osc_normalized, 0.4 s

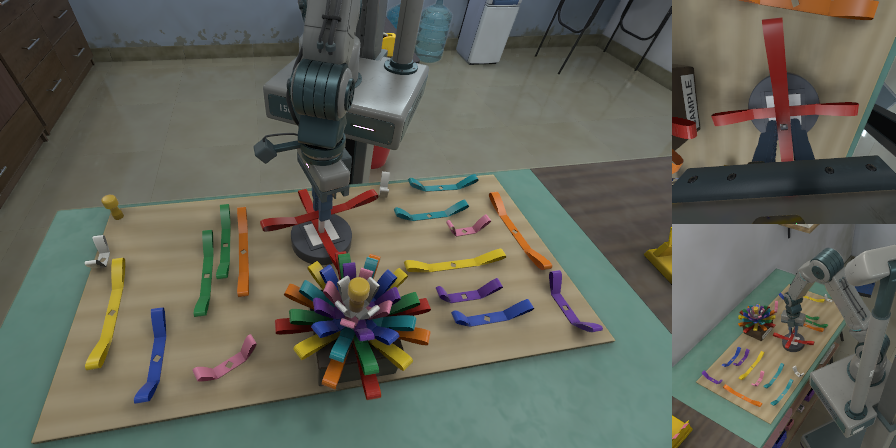R 454 148 97, 0 1 -100, -71 -71 0, 17. Base. Camera 866 318 545, -64 -22 -74, -36 93 4

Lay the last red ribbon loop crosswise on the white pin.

[-0.007, 0.002, -0.192, -0.012, -0.007, -0.002, 0.77, 0.000, 0.000, 0.000]
